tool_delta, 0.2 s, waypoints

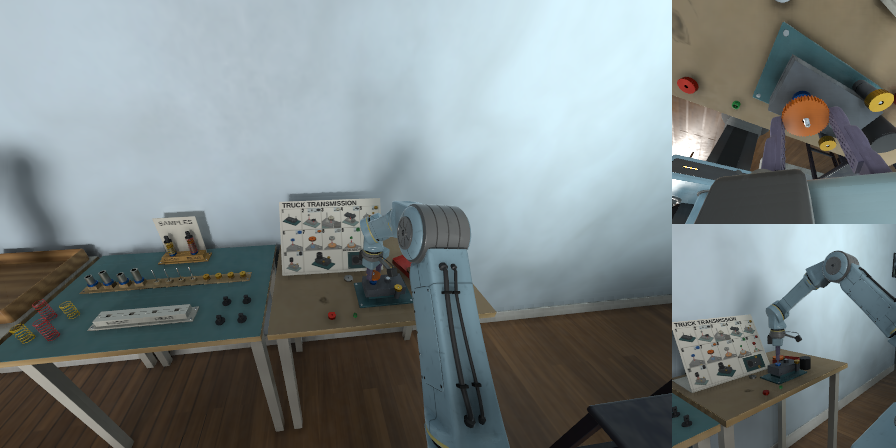R 119 582 633, 0 100 0, 68 0 73, 45. Camera 1489, 0 51 86, 100 0 0

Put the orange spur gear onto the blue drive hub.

R500500501500500500490
